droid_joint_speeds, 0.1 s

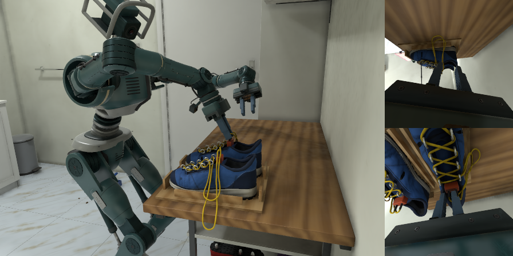R joints 110 30 -114 106 -105 65 -100, 527 -103 146, 47 1 -88, -1 100 0, 14. L joints 64 49 -57 94 104 -63 -63, 535 131 179, 22 -74 -63, 95 1 31, 30. Torso joints 312. Base. Camera 802 -1015 435, -39 88 -27, 92 40 -3

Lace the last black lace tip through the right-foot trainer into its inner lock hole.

[0.00, 0.00, 0.00, 0.00, 0.00, 0.00, 0.00, 0.92, 0.00, 0.00, 0.00, 0.00, 0.00, 0.00, 0.00, 0.72, 0.000, 0.000, 0.000, 0.00]
